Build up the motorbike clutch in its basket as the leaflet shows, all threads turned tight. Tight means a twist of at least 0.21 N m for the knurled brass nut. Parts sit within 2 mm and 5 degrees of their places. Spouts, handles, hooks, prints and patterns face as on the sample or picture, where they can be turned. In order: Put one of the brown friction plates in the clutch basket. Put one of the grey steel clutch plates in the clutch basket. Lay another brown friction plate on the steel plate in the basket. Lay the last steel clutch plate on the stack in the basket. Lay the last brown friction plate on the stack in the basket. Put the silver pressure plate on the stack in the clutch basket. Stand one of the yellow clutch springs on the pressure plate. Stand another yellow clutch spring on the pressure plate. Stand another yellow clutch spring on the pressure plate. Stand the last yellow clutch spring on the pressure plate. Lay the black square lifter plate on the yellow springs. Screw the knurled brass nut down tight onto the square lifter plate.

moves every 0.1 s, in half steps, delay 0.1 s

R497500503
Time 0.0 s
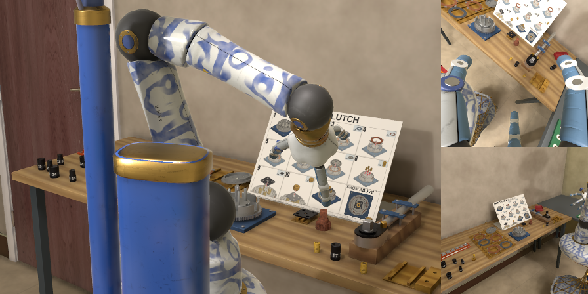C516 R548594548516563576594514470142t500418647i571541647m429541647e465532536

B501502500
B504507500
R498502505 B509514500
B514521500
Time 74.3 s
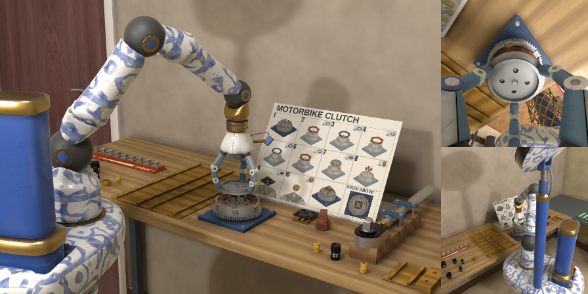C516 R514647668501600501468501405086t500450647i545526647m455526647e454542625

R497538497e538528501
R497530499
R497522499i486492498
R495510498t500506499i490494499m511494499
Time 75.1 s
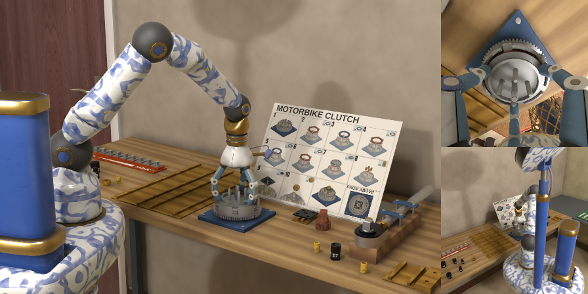C516 R514656668501600501468501405088t500448647i545526647m454526647e458545625

hold
Rt500497500
Rt500496500
hold
Rt500496500m498502500
Rt500495500m497502500
hold
R497500499
R497488499t500495500
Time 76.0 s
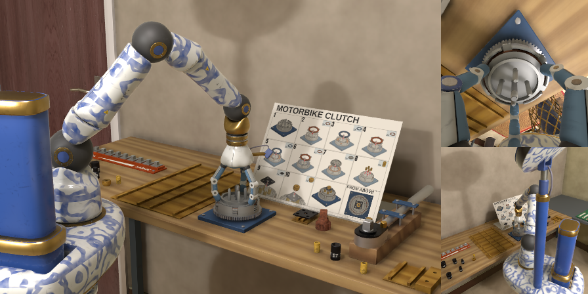C516 R514656668501600501468501405093t500445647i548527647m453527647e458545625

R497474499499498498500t500502500i498499500m501499500
R497456497498492490500t500511500i492496500m508495500
R497446493497486484500t500513500i490494500m510494500
R509460476498482481500t500511500i490494500m510494500
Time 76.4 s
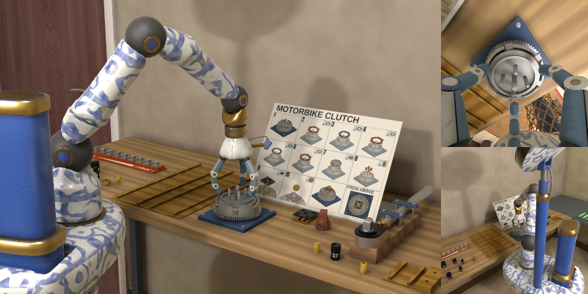C516 R514649668506600500472502404085t500449647i544525647m456525647e454542625

R523480457497482479500t500511500i490494500m510494500
R532494449496484480500t500511500i489494500m511494500e501500482
R531498447494484481500t500512500i489494500m511494500e507504482
R532500444494482481500t500512500i489494500m511494500
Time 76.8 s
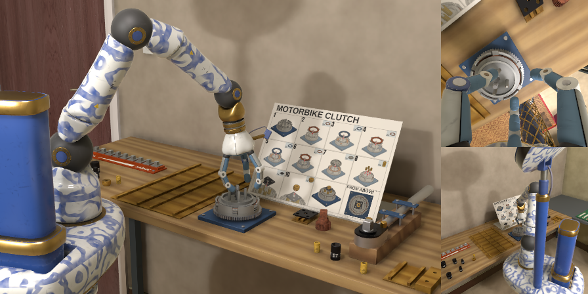C516 R520644659521598499485502401057t500463647i531518647m468518647e446537623

R532500444493482479500t500512500i491495500m510494500
R532502444493484479500t500504499i495497498m505497498
R533502446493484479500t500501500i498499500m502499500
R531500447491484480500t500502500i498499500m502499500
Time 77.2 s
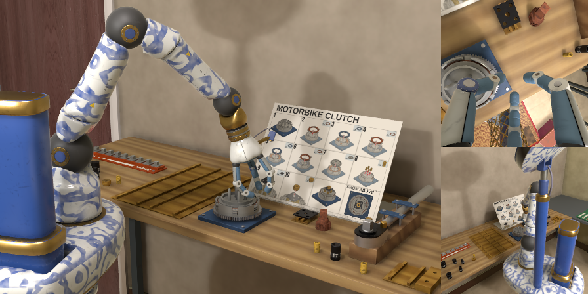C516 R529644647536593498498498400034t500474646i521512646m478513646e444536620

R532500444491484480500t500506498i494496498m506496498
R530502445491486480500t500501500i500499500m501500500
R532504444490486478500t500503499i496498498m504498498
R532508449489486479500t500499501i502501501m499501501e526514508
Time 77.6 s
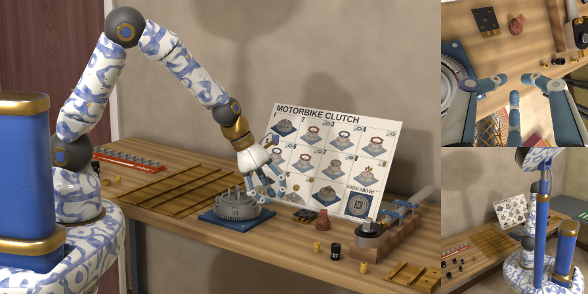C516 R538644634552586496511489401028t500477646i519510645m481511645e443536620

R527512453489488481500t500501500i498499500m502499500e530516524
R518512466492490486500t500504499i494497498m505497498
R505510481495494493500t500499501i501501501m499501501
R492524486498498501500t500498501e528518549
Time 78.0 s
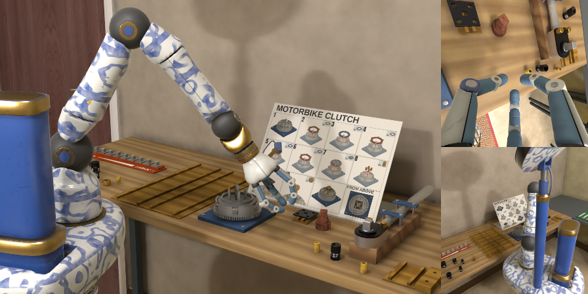C516 R543646627559580496517482403021t500480645i515509645m484509645e445536624

R489536485m496502502e534528592
R504510489497498493500e526534618
R514486487494496487500e515530594
R511488484494496487500e517526554
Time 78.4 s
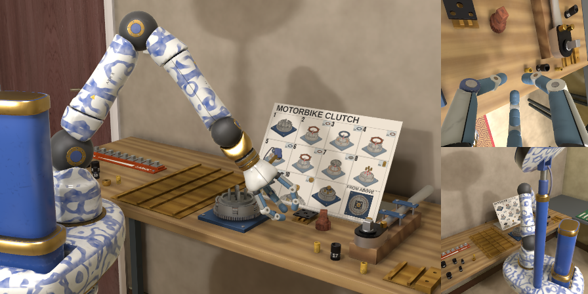C516 R545648624562578496519480404029t500477647i519511647m481511647e448541645

R508506479493496490500
R516522471490494487500
R521530463487490481500
R522536460486488478500
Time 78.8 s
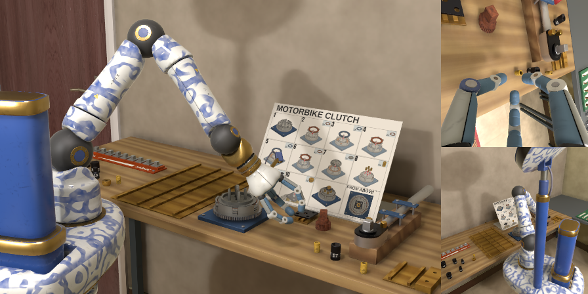C516 R549652618570571495522472407029t500477647i519511647m480511647e454549655

R519538463485490480500
R514532472489494485500
R505522482493496490500
R499512492
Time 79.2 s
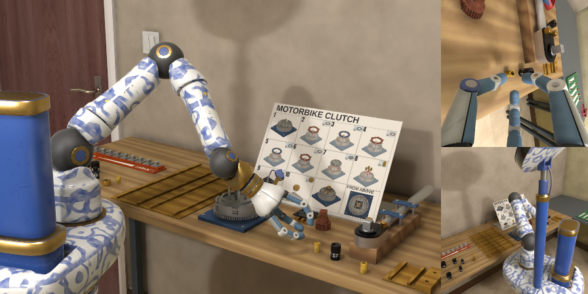C516 R553658613578563494524462411029t500477647i519511647m480511647e464563663

hold
hold
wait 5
R503506501
R511512500e518526505
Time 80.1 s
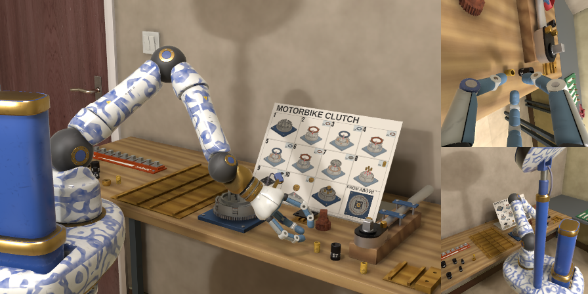C516 R553659613578562494524461411029t500477647i519511647m480511647e464563663

R522518499499498498500
R529522501
R526520499
R519516498
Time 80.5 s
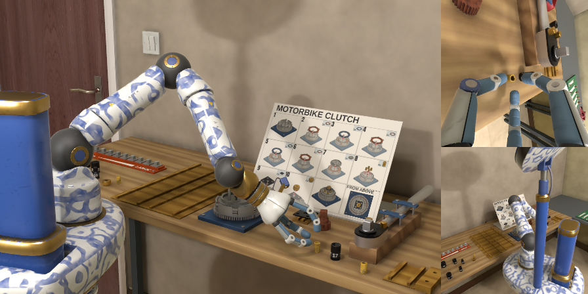C516 R558662613578562494525461411029t500477647i519511647m480511647e467568664

R512514497
R510510498
R505506498
hold
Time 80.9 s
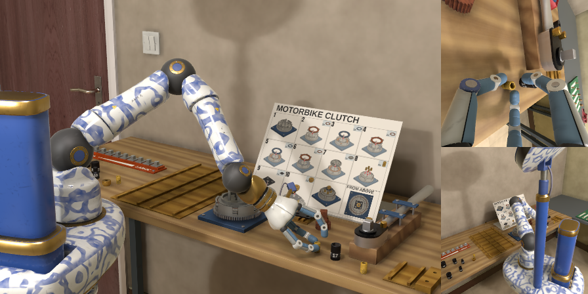C516 R562665613578562494524461411029t500477647i519511647m480511647e470572663

hold
Rt500503500i498499500m503498500
Rt500505500i496497500m504497500
Rt500505500m505497500
Rt500505500i496497500m505497500
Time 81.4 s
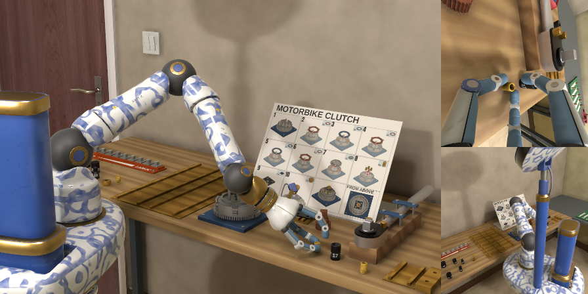C516 R562666613578562494524461411025t500480647i518510647m482510647e470572663

Rt500501499i498499499m502499499
Rt500503499i495498498m505497498
hold
Rt500504499
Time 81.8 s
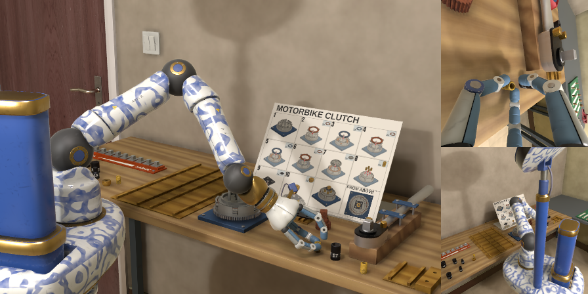C516 R562666613578562494524461411017t500483646i514508646m486508646e470572663

Rm502497499
Ri499499500
Rm502496498
R496498500
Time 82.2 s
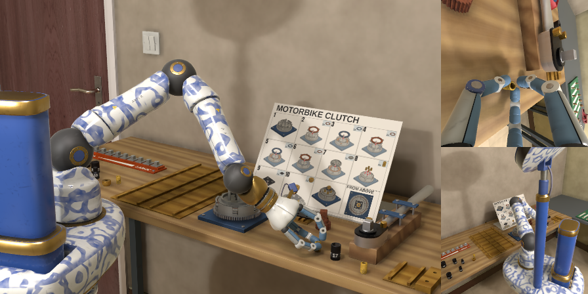C516 R562666613578562494524461411013t500484646i511506645m487509647e470572663

R496488500
R496476500500502500500
R490454507501508502500e478466499
R480436520502514504500e456446504
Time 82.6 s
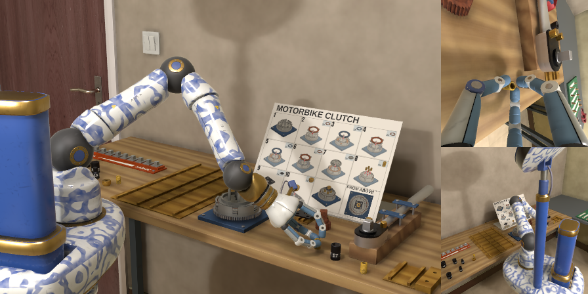C516 R562662613578562493523461411013t500484646i510506645m487508646e467567662

R465434539504520505500e438438512
R451440557504522505500
R444446566502522504500
R441452570501522502500
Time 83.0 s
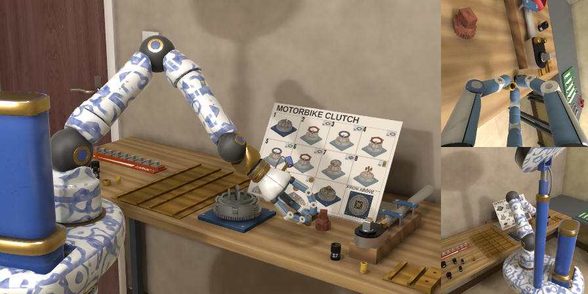C516 R554647623575565484511464407013t500484646i510506645m487508646e449552667

R438462573501522502500
R435470577503524501500
R434482579503524501500
R433492582500522500500
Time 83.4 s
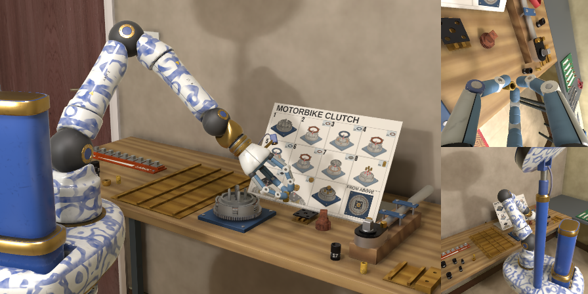C516 R543639636571565474497465406013t500484646i510506645m487508646e434548673

R432498580499522498500
R432502580499524498500e446528546
R433502582499524498500e453528538
R435502581498522496500e454536540
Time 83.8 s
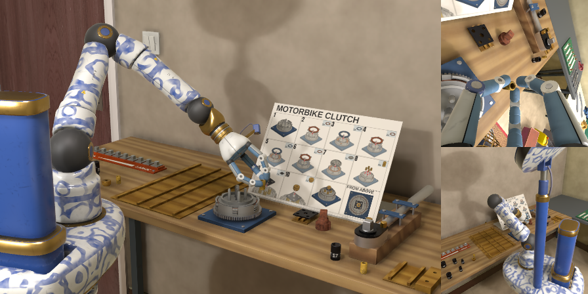C516 R526638656565565461479466408013t500484646i510506645m487508646e412553685

R438504573498520496500e458544543
R448504565498518496500e467546539
R462506547500514496500e481540532
R475506528499508498500e497530523
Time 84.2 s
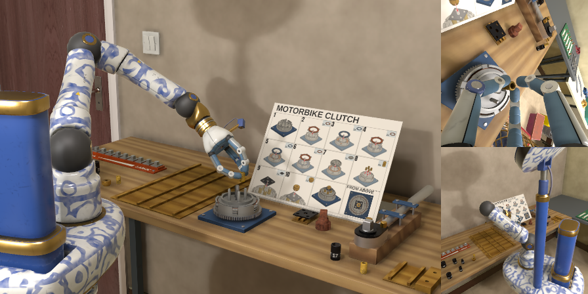C516 R515638670561563453467466412013t500484646i510506645m487508646e403559691

R487504510e510518513
hold
hold
R497500499
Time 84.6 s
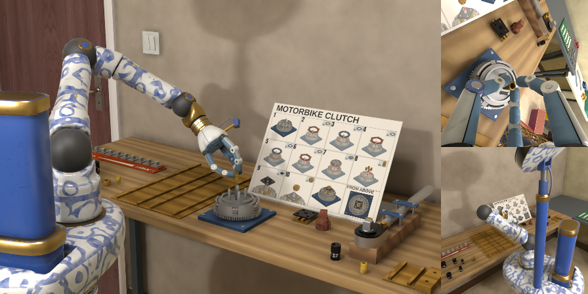C516 R512639674560563450463466413013t500484646i510506645m487508646e400562693

R497502499
R496510500t500504499m501496499
R496520502
R498524501
R497526499
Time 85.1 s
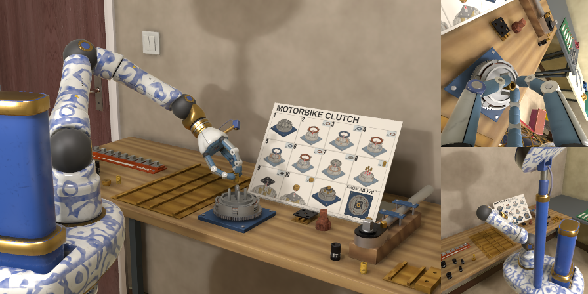C516 R512641674560563450464466413013t500484647i510506645m486508647e400564694

R496528500
R496530500502500499500e516534521
R497528499
R497522499t500502499m502497499
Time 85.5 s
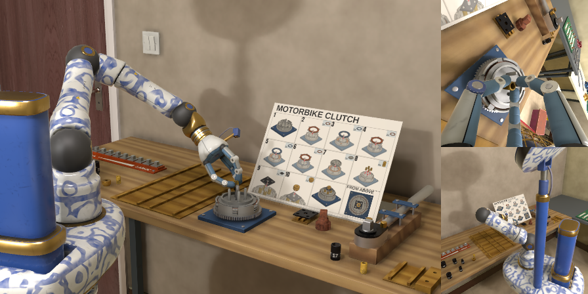C516 R512648674560563450463467413013t500485647i510506645m486508647e400570698

R497512499t500501500m501499500
Rt500499500m499500500
Rt500499500i501501500m499500500
R497500497t500498500i502501500m498501500
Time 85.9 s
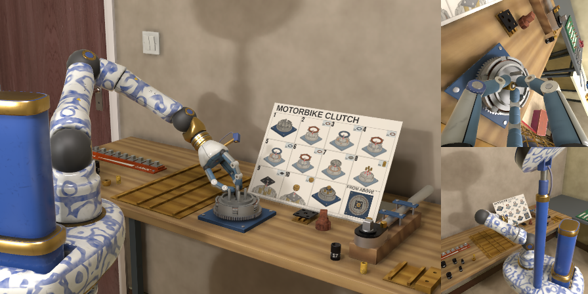C516 R512651675560563451463467413014t500484647i510506645m485509647e401571699

Rt500497500i503502500m498501500
Rt500495500i505503501m496502500
Ri506503501
Ri505503501m498501499
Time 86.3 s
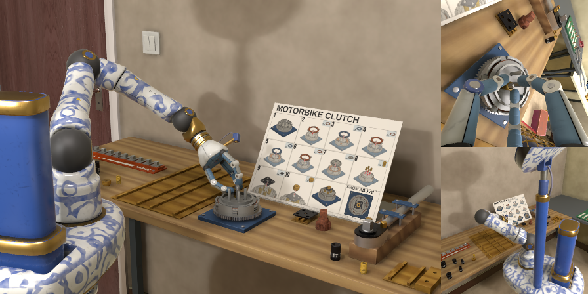C516 R512651674560563451464467413021t500480647i513508645m483510647e401571699

hold
Ri502501501
R497496499
R497490499
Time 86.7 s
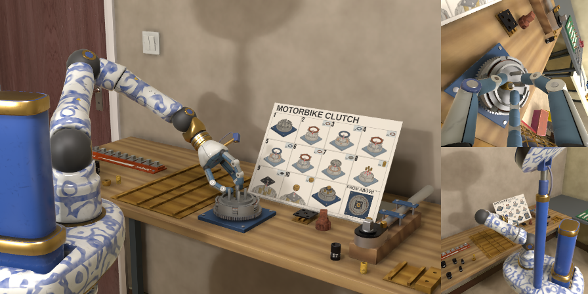C516 R512651674560563451464467413027t500478647i518511646m481511646e401571699

R497486499
R497488499
R497492497
hold
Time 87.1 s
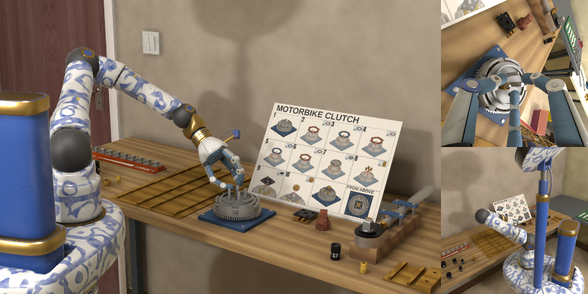C516 R512648675560563451464467413028t500478647i519511647m481511646e400569698

hold
hold
R497488499
R496476506500496500500t500499500i501501500
R493474534502486504500
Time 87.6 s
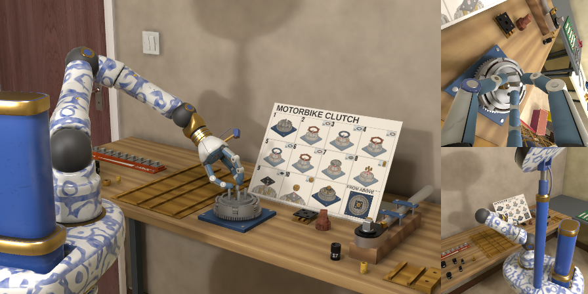C516 R512647674560563451463467413028t500478647i519511647m481511646e400568697

R489480564503476507500
R488488588503472507500
R488496601502468505500
R488500606502468505500
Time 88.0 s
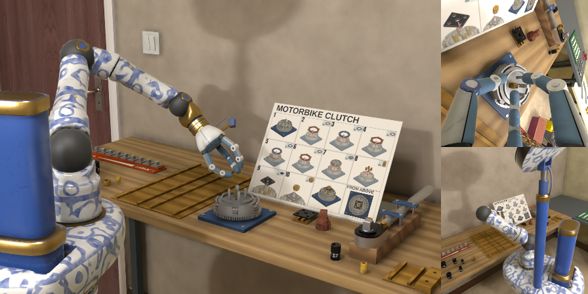C516 R511642688564566461479467408029t500477647i520512647m481511646e397563693

R489500605503468503500
R496500605503466501500
R500500605502464499500e533502505
R510500603504464498500e541506508
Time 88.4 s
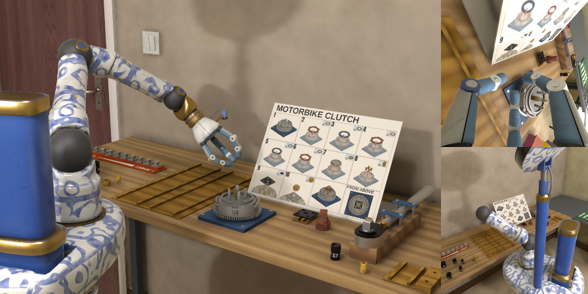C516 R510642712570568479503468405029t500477647i520512647m481511646e396563693

R520498600503466497500e548514514
R535500598501466493500
R547504593501464493500
R558514586500464491500
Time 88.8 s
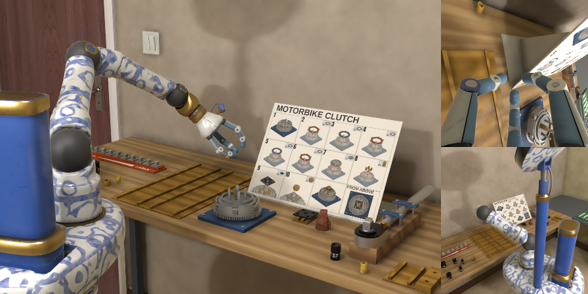C516 R516642738575566500529467410029t500477647i520512647m481511646e406566696

R563524579500466489500
R562538576501468487500
R559548570500468485500
R554554564500470485500
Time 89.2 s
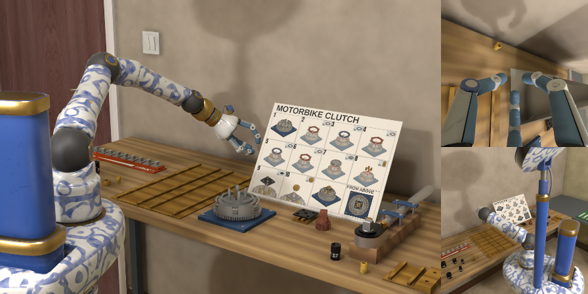C516 R529648757578560518547463420029t500477647i520512647m481511646e419579702

R548552553501474487500
R534538537501482488500
R520524522501488493500
R508512508500494496500
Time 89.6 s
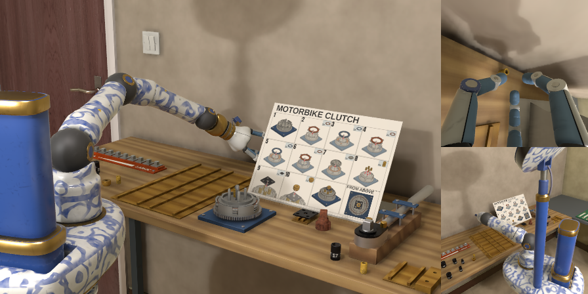C516 R538657768579554529555459428029t500477647i520512647m481511646e426589704

hold
hold
hold
hold
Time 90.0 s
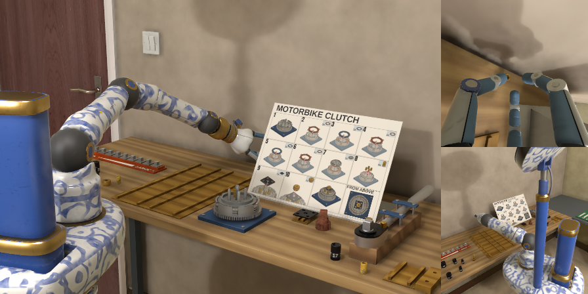C516 R539658769579553532557458429029t500477647i520512647m481511646e427592704

hold
hold
R496500495
hold
R497500497
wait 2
R500506500
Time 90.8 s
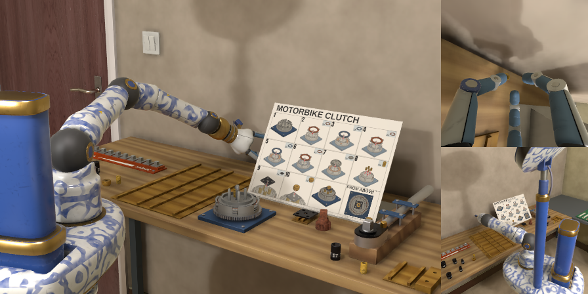C516 R539658769579553532557458429029t500477647i520512647m481511646e427592704

R503514503500498500500
R510524507
R514528507
R514524507
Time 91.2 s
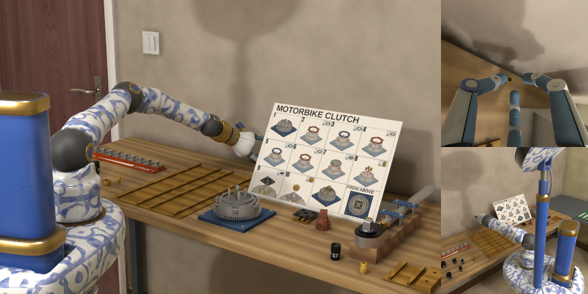C516 R542662770579553532557458430029t500477647i520512647m481511646e429595704

R513518505
R510514502500498500500
R507510501
R502506499
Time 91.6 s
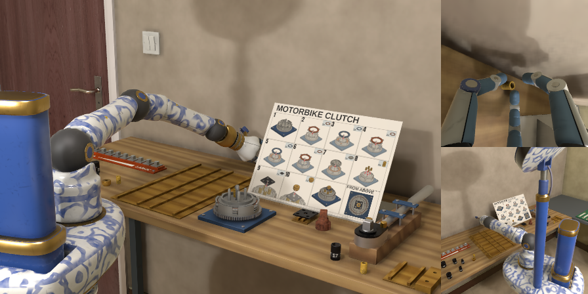C516 R545666772578553532558458430029t500477647i520512647m481511646e434600703

R497502499
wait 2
Rt500504500i497498500m501499501
Rt500506500i495497500m503498501
Rt500506500m504498500
